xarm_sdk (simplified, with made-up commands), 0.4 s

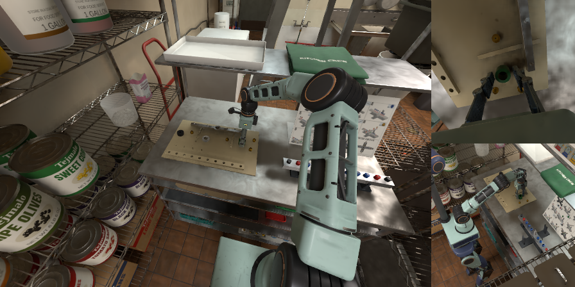R 608 152 40, 0 0 -100, 100 1 0, 52. Base. Camera -4 154 677, 65 16 -75, 24 -97 0
arm.set_servo_cartesian([607.8, 151.7, 39.9, 179.8, -0.2, 90.4])
arm.set_gripper_position(319)
base.move(0.0, 0.0, 0.0)

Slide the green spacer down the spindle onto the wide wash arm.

arm.set_servo_cartesian([607.8, 151.7, 39.8, 179.9, -0.2, 90.3])
arm.set_gripper_position(25)
